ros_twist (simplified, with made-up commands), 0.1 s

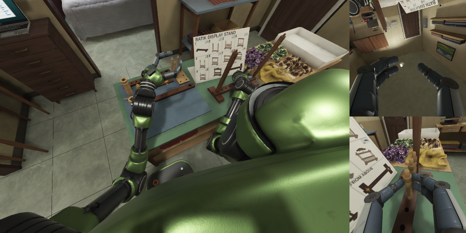R 456 -747 108, 26 -89 -36, -96 -29 1, 15, tips 0 -16 145, 12 16 147, -12 16 146. L 492 -221 362, 24 -94 23, 91 30 27, 39, tips 0 29 145, 12 -28 146, -12 -27 146. Base. Head -26 61. Camera 91 -30 673, 43 -21 -88, -43 -90 0

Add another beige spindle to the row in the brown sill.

right_twist: {linear: {x: -0.030, y: 0.093, z: 0.036}, angular: {x: 0.07, y: -0.03, z: 0.00}}
right_gripper: {position: 0.027}
right_thumb: {thumb_x: 0.000, thumb_y: -0.053, thumb_z: 0.000}
right_index: {index_x: 0.000, index_y: 0.052, index_z: 0.000}
right_middle: {middle_x: 0.000, middle_y: 0.052, middle_z: 0.000}
left_twist: {linear: {x: 0.000, y: 0.000, z: 0.000}, angular: {x: 0.00, y: 0.00, z: 0.00}}
left_gripper: {position: 0.040}
left_thumb: {thumb_x: 0.000, thumb_y: 0.000, thumb_z: 0.000}
left_index: {index_x: 0.000, index_y: 0.000, index_z: 0.000}
left_middle: {middle_x: 0.000, middle_y: 0.000, middle_z: 0.000}
cmd_vel: {linear: {x: 0.000, y: 0.000}, angular: {z: 0.00}}
head: {pan: 0.00, tilt: 0.00}
